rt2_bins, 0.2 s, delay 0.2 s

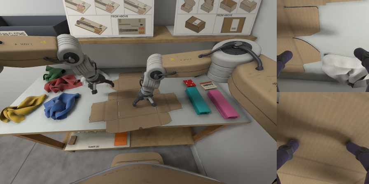R 444 -43 818, 21 12 -97, -46 89 1, 78, tips 0 -48 146, 0 47 146. L 524 199 885, 38 -1 -92, -11 99 -5, 102, tips 0 60 146, 0 -59 146. Base. Head -3 49. Camera 104 -3 1309, 66 -3 -75, -5 -100 0

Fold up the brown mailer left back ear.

0 128 128 128 128 128 128 85 128 128 128 128 128 128 128 127 124 128 128 128 106 128 124 128 128 134 123 128 128 128 128 128
